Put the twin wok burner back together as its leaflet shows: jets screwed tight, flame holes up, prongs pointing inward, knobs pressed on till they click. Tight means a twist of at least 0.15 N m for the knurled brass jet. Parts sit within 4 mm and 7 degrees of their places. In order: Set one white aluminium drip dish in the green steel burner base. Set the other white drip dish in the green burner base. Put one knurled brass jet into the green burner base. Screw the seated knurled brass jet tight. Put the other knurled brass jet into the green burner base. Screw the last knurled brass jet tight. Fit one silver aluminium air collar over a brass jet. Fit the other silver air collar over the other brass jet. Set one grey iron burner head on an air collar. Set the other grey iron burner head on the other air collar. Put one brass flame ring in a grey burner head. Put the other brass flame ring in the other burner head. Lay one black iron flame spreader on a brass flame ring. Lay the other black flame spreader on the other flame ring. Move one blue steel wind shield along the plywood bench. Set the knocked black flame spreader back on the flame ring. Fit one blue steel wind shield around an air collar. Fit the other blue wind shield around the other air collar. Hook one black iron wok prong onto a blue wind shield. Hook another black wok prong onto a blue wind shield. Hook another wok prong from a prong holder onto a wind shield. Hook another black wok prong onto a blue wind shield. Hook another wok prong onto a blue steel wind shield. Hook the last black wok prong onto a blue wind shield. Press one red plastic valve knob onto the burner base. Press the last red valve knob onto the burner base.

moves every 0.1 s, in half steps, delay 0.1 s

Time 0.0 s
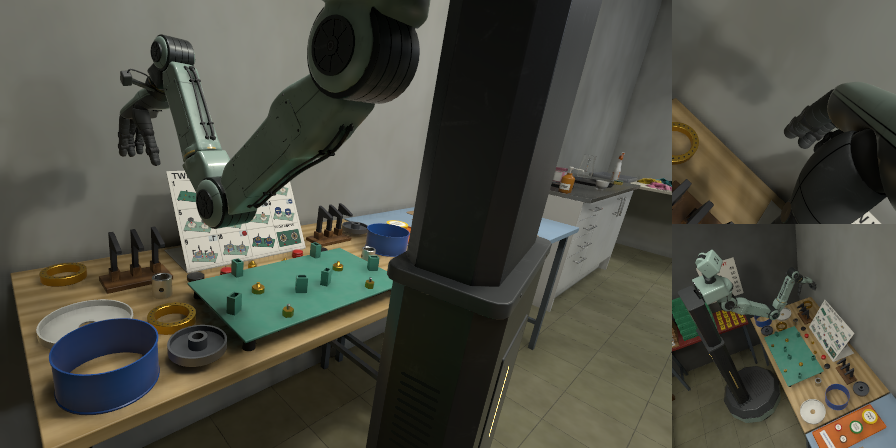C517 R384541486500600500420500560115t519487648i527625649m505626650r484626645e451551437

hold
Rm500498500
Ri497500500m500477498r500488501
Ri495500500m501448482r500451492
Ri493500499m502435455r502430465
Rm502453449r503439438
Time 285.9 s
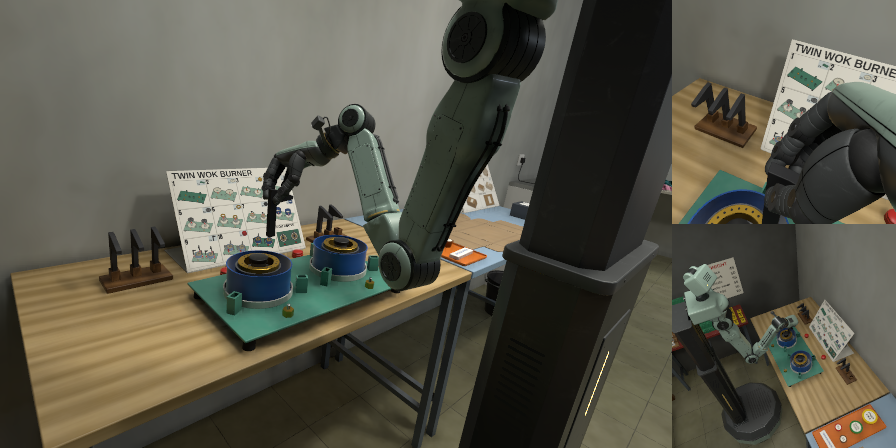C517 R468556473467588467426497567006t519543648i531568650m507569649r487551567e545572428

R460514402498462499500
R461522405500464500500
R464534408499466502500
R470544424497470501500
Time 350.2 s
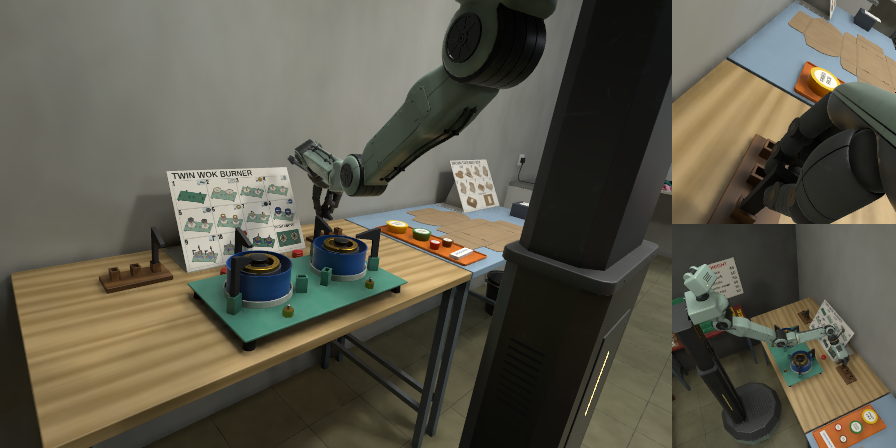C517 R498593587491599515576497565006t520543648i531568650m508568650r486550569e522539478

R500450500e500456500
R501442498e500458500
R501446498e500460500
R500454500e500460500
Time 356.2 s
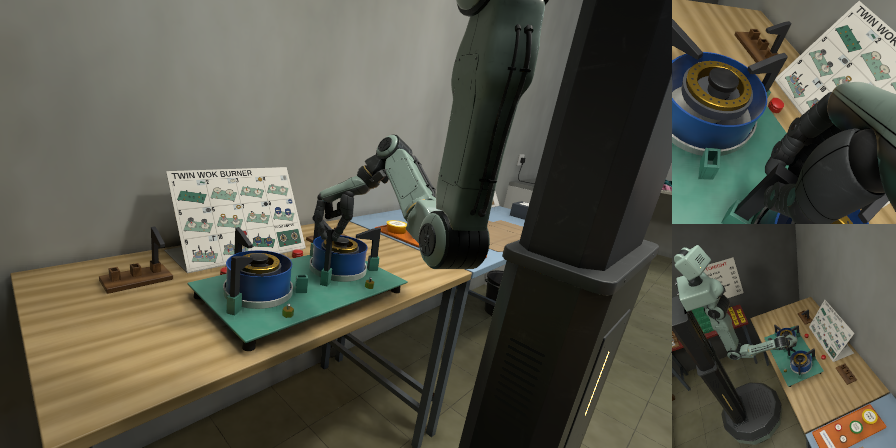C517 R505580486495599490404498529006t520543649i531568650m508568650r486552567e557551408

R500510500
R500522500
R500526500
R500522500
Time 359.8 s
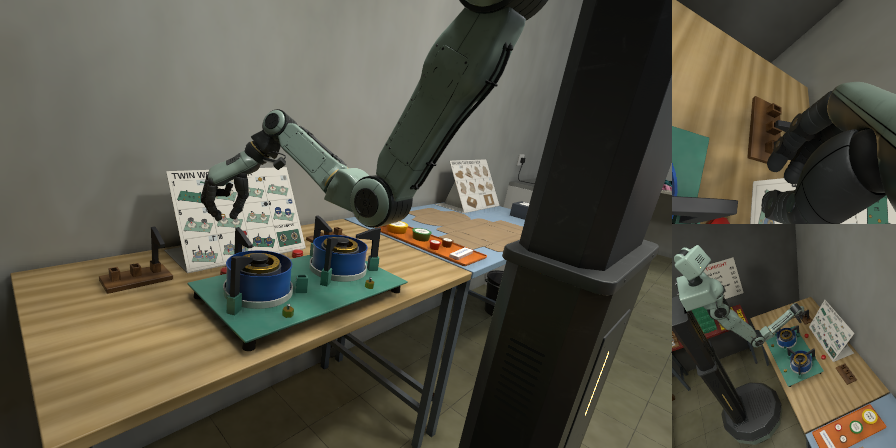C517 R434574488492598519406499467018t520538649i531575650m508575650r487548580e528543437

R398520504512474507500
R398522504512474507500
R403520504513474510500
R410518502511476509500
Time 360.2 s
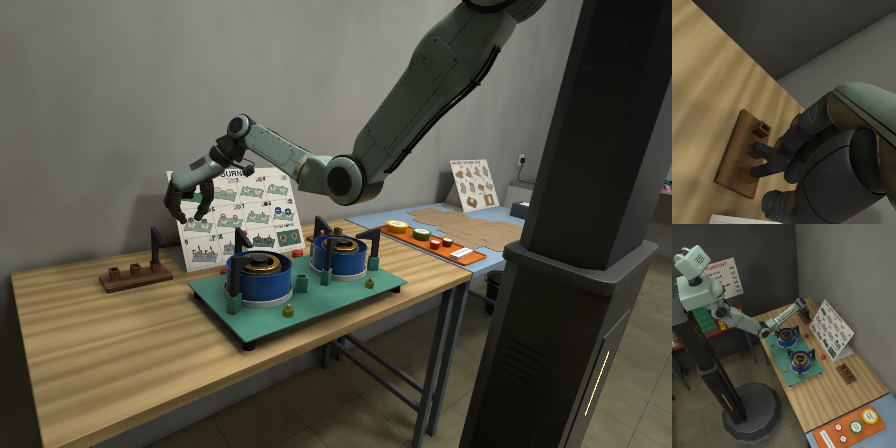C517 R410579489484595525414499449018t520538649i531575650m508575650r487548580e513535443

R416516503509478508500
R424516504509480510500
R441514505508486508500
R471506503505492504500
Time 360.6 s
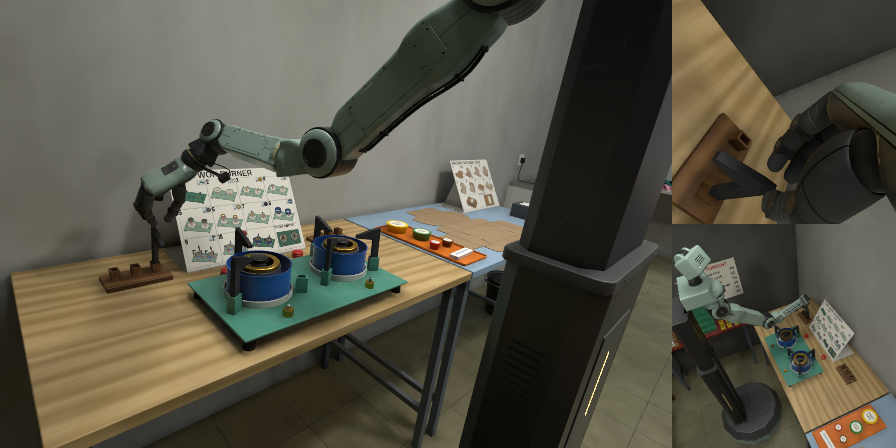C517 R392582490475592528423499436018t520538649i531575650m508575650r487548580e499523449

hold
hold
hold
hold
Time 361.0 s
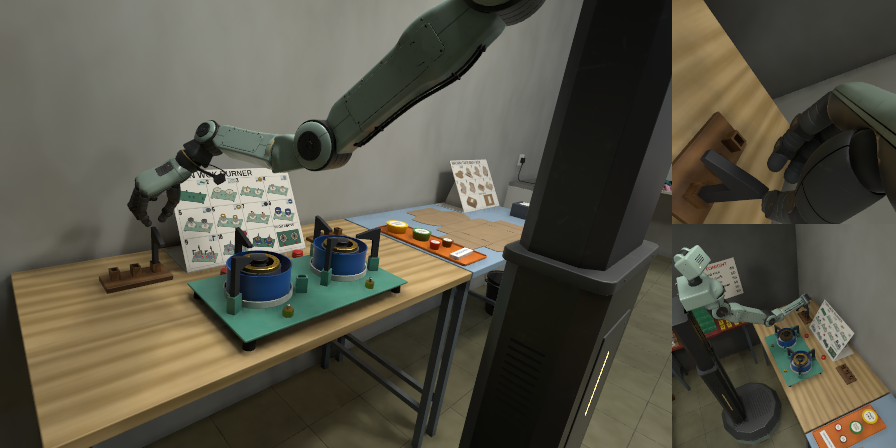C517 R390582490473592529425499434018t520538649i531575650m508575650r487548580e496520450

R499502502
R499504502
R499502502
hold
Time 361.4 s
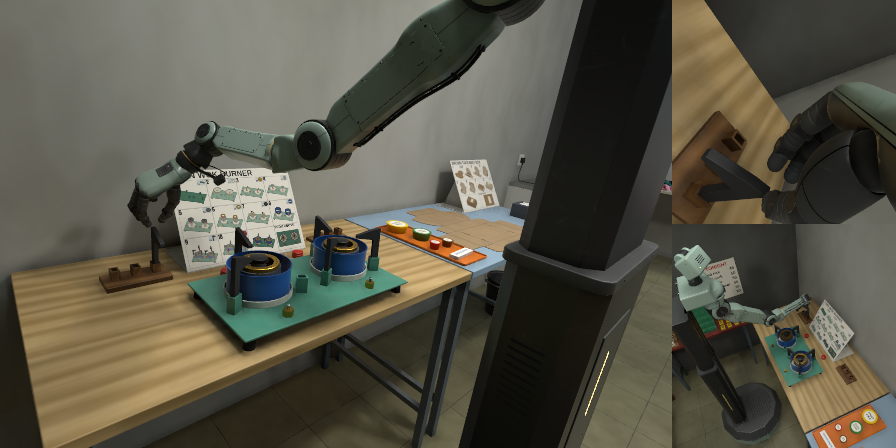C517 R390583490473592529425499434018t520538649i531575650m508575650r487548580e496520450

hold
hold
R500524500
R500548500
R501554498499502502500
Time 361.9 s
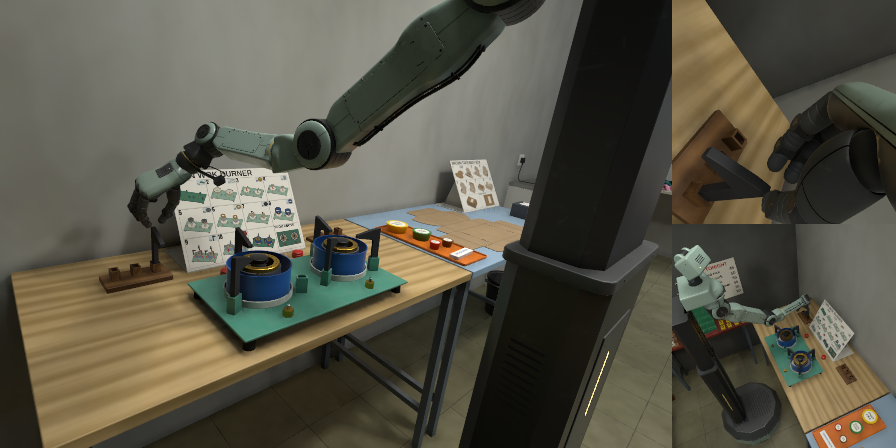C517 R390585491473592529425499434018t520538649i531575650m508575650r487548580e496520450

R501548498
R503530499
hold
hold
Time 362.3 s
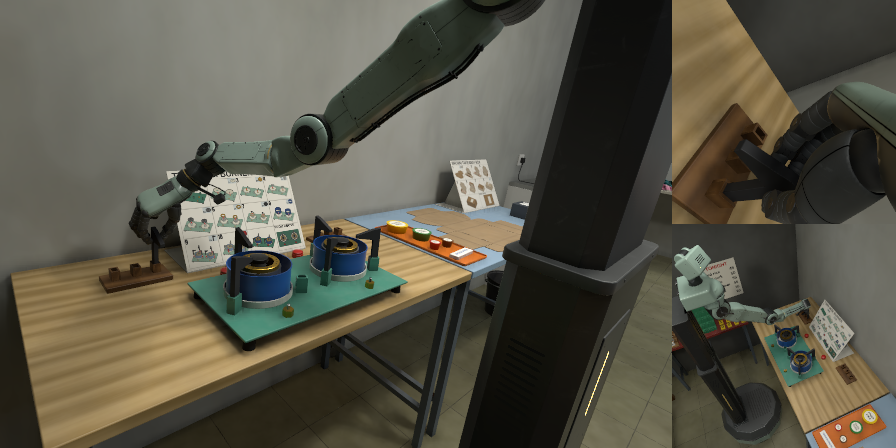C517 R390595490473592529424498435018t520538649i531575650m508575650r487548580e494518451

hold
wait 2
R500498500
hold
hold
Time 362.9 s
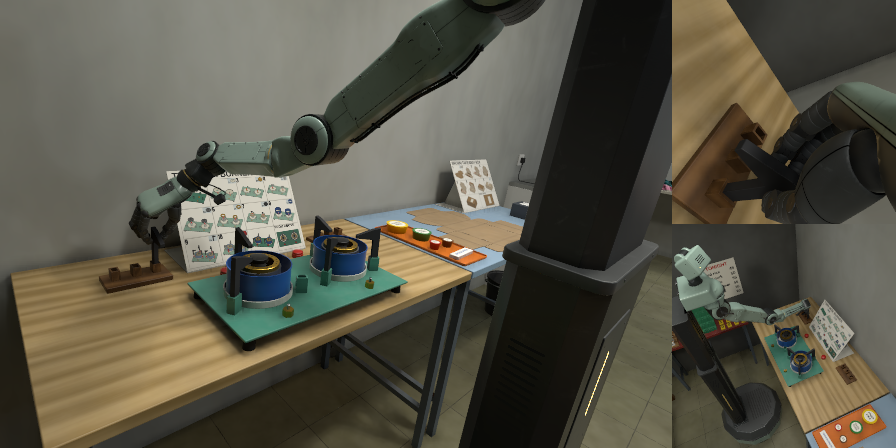C517 R390594490472592529424498435018t520538649i531575650m508575650r487548580e495518451

hold
Rt500503500i500498500m500496499
Rt500505500i500496500m500494499
Rm500495500
Rt500504500i500496500m500496500
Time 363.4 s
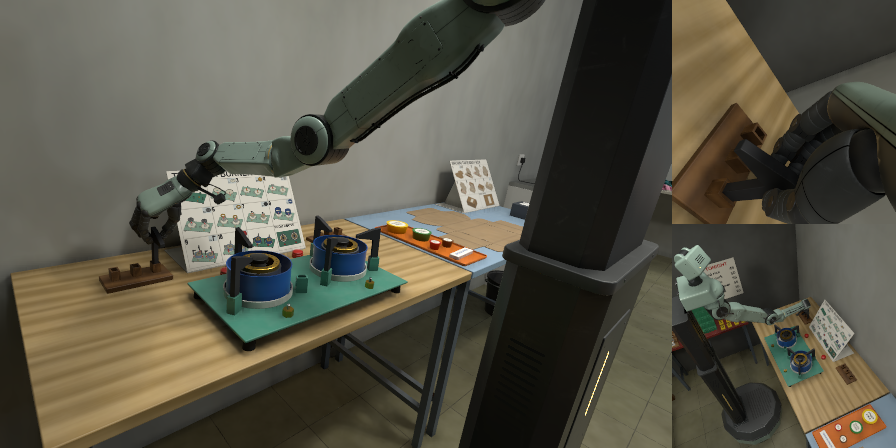C517 R390594490472592529424498435013t520540649i531573650m508572650r487548580e495518451

Rt500499500i500496500m500501500
hold
Rt500506499i500499500m500497499
Rt502519494i499494498m500491497r500500497
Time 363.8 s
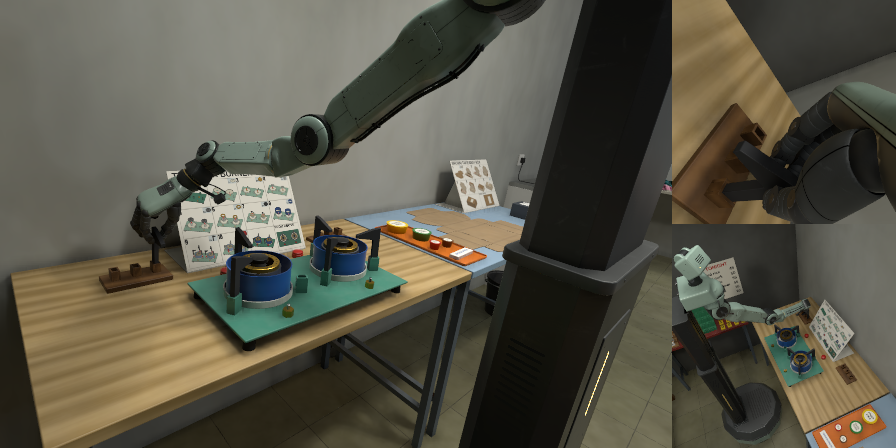C517 R390594490472592529424498435011t520540649i531569650m508571650r487548580e495518451

Rt503530489i498489495m499486494r500500496
Rt503531487i497486494m499485493
Ri497485494m499484493r500500497
Rr500500497
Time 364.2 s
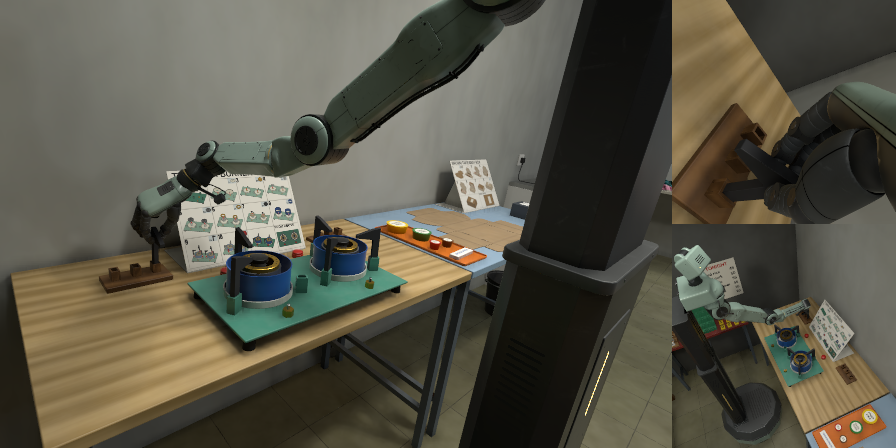C517 R390594490472592529424498435006t520544648i530569650m508569650r487548576e495518451

R500492500r500500497
R500478500r500501497
R500464500r500501497
R501460498
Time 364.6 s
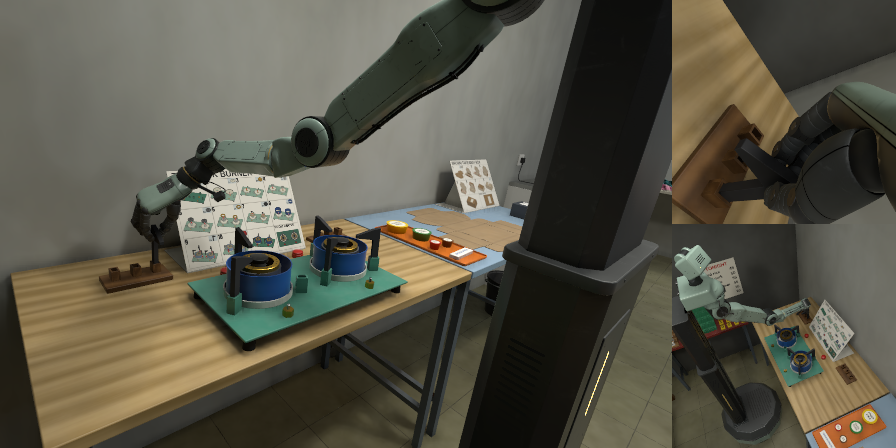C517 R389592490472592529424498435006t520544648i530569650m508569650r487549572e495519451

R507456499500502500500r500501497
R512444503498506499500
R523442508498514499500
R536448511500520500500m499485492r500501498
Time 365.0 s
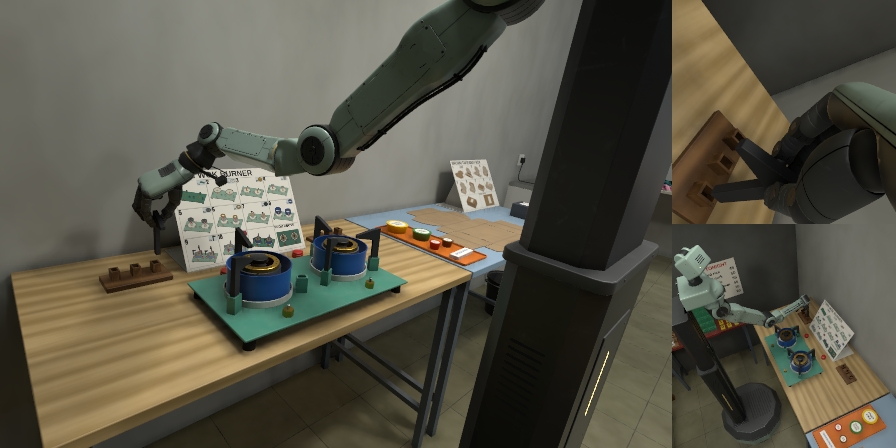C517 R392581491473592529422497437006t520544648i530569650m508569650r487550569e498522449

R547456512500526500500
R553460514501530498500
R561466515499534497500
R563472516498536499500
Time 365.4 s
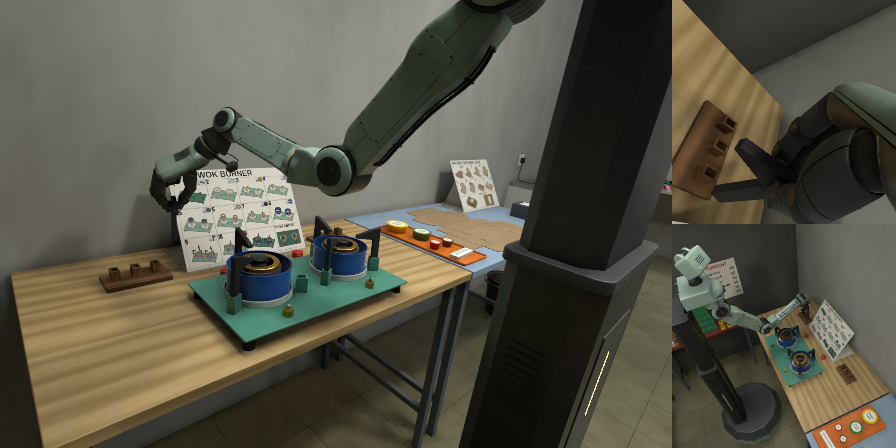C517 R403571494480592534411498455006t520544648i531569650m510569650r486551567e507531444

R564478514500538500500
R564480513501538498500
R563484510501538498500
R561486509501536498500
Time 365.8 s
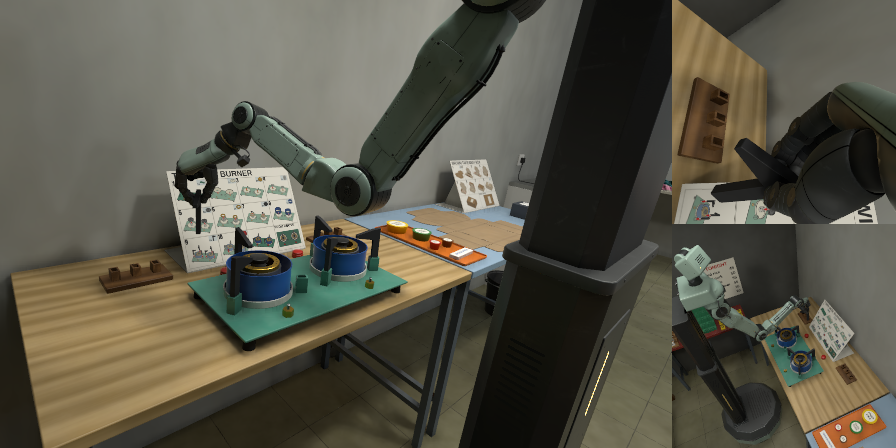C517 R418567497491592538402497482006t520544648i531569650m510569650r486551567e517538438

R560488506501536498500
R561490505500538500500
R561490500498538499500
R561490496499536497500
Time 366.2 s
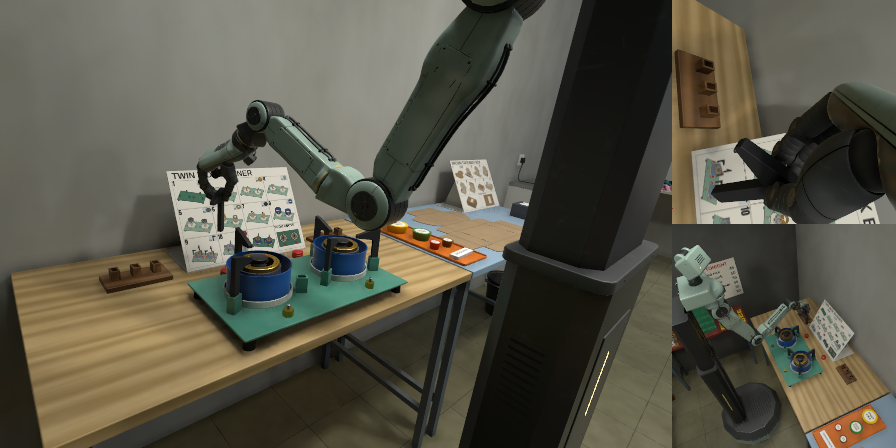C517 R432565498501592538401497511006t520544648i531569650m510569650r486551567e525543432

R558492492501538498500
R557492490501538498500
R557490485501536498500
R557492483499536497500
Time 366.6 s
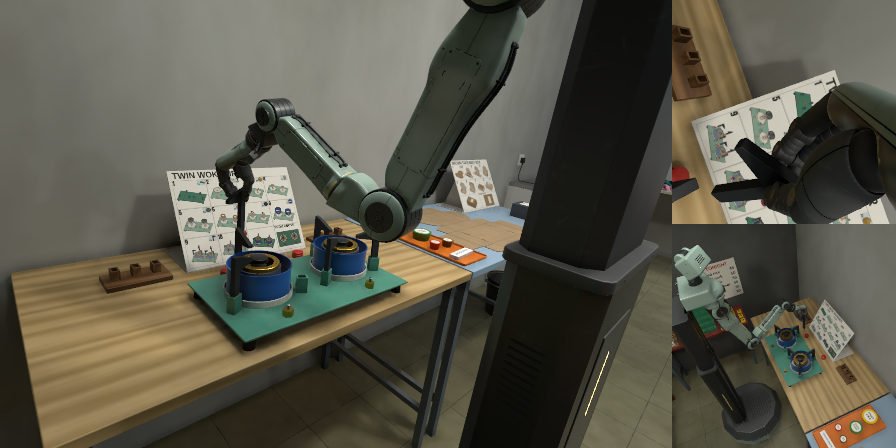C517 R445563497512593536408497538006t520544648i531569650m510569650r486551567e532546427

R556492481499538497500
R556492476501538498500
R555494474501536498500
R554496471499536497500
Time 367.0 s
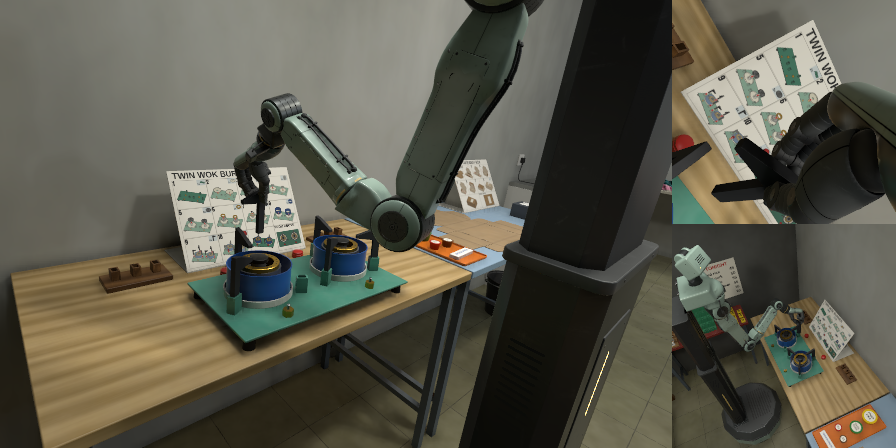C517 R459561492521593531422497563006t520544648i531569650m510568650r486551567e537548421

R554496467499538497500i498486494m497484491r500501500
R552498466499538497500
R553502464499536497500
R553508462499536497500
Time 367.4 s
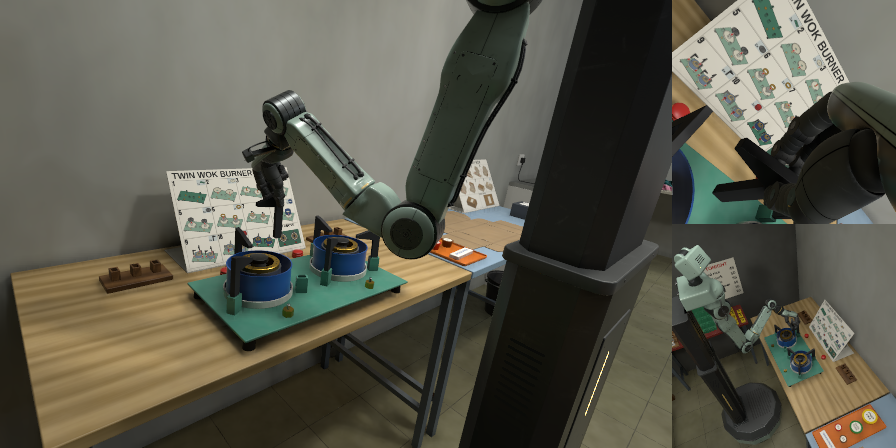C517 R471561484529593523443498582006t520544648i531569650m507568649r486552567e541549417

R554512460499538497500m500485493
R553520458498538499500
R551532457498536499500
R540546467499528497500
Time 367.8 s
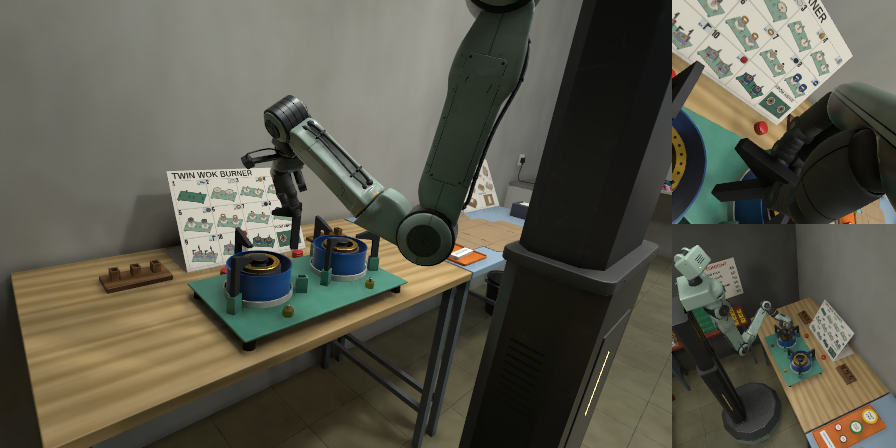C517 R483564475534593513468498595006t520544648i532569649m508568650r486552567e547550413

R527556479499518497500
R514542488499510497500
hold
hold
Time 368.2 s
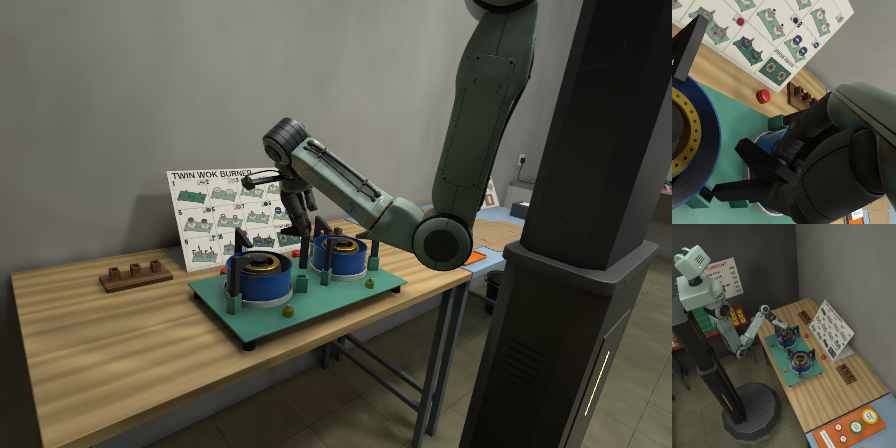C517 R489574470536593509480499598006t520544648i532569649m508569650r486552567e554551411

hold
R501514503
R503528503
R501530503
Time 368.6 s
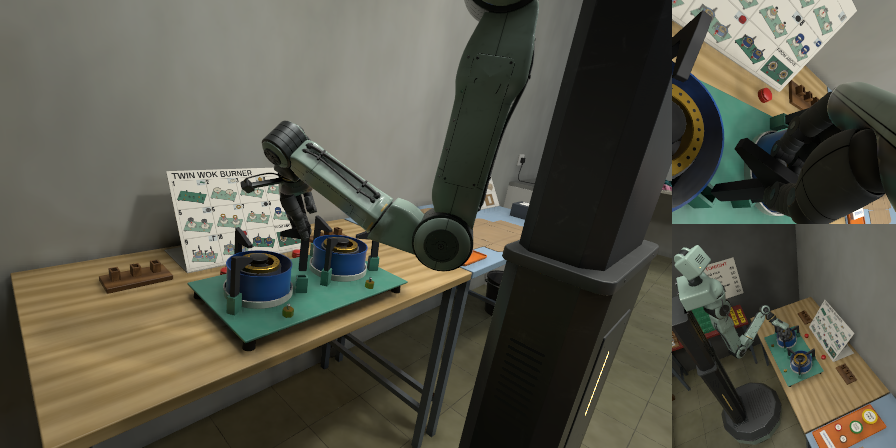C517 R489576471537593508480499598006t520544648i532569649m508569650r486552567e554551411

R499524502
R500512500
Rm498484492
hold
